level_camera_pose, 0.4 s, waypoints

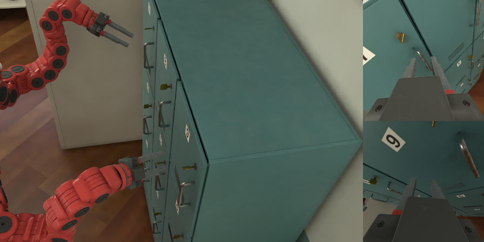R 13 933 675, 71 35 61, 19 74 -64, 34. L -134 913 1222, 91 35 -23, -35 35 -87, 34. Camera 2375, 6 74 67, 100 -8 0
R503733419571535561519574436034 L466728555591535477465535413034

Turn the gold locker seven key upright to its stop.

R506721405592511537516576438034 L470719555599512507497566425034
